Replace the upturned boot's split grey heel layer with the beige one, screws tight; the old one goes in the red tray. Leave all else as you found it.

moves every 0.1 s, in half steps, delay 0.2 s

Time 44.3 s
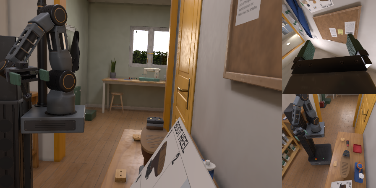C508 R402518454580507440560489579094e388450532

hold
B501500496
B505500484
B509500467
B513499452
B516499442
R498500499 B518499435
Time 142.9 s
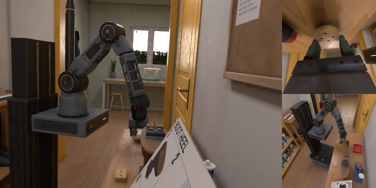C508 R495589530499590544400500497055e461468519

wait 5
R501480498500494500500
R500460492500482500500
R500446471500460500500
R502440449500440500500
R504442435499430502500
R504444428499426502500
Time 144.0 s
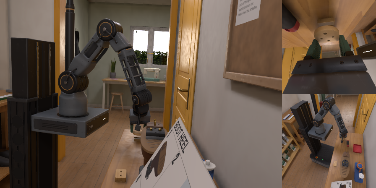C508 R495582528492590544402500481055e457465520

R506448423499426502500
R506450421498426501500
R507450419498424501500
R507452419500426500500
R509452417500426500500
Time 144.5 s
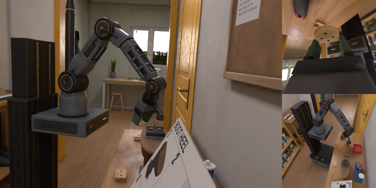C508 R497566508466590528437500423055e455465517

R510452415498426501500
R511454418498426501500
R512454416499426502500
R512454414499426502500
R515456413498424499500
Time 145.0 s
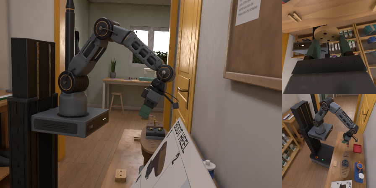C508 R500553485456590499502500400055e455465515

R515458413498424499500
R515460413498424499500
R517464411498424499500
R518470409498424499500
R520484410499426502500
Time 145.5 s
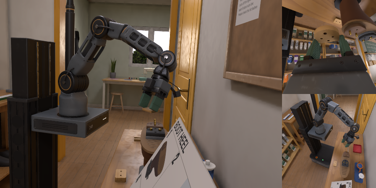C508 R504541462467590471566500425055e452464513

R519500414499428502500
R515524436498434499500
R510542465499448498500
R506532485498470499500
R501512496500490500500
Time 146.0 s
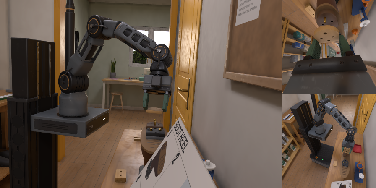C508 R509539439492590457599501483055e449464508

hold
hold
R502502499
R502504499
R500506500
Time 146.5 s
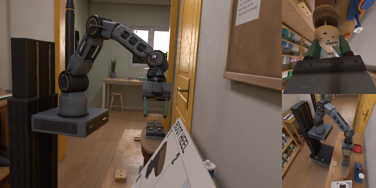C508 R509543437498590456600500497055e449464507

R500508500
R500510500
R500512500
R500512500
R501514498
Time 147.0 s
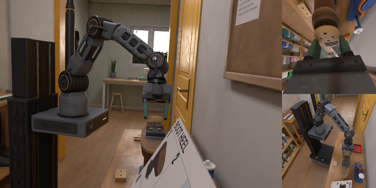C508 R510545437498590456600500497055e449465506

R500512500
R500512500
hold
hold
R500502500500500500517
